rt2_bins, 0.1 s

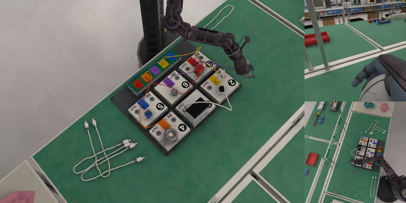R 452 -604 162, 67 9 -74, 13 -99 0, 16, tips 13 19 104, 13 59 105, 6 37 62, -8 33 55, -18 33 50. Base. Camera 154 -1434 1486, -10 43 -90, 99 13 -5

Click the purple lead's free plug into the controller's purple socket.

0 128 128 128 128 128 128 203 128 128 128 128 128 128 128 128 128 128 128 128 128 128 128 127 149 128
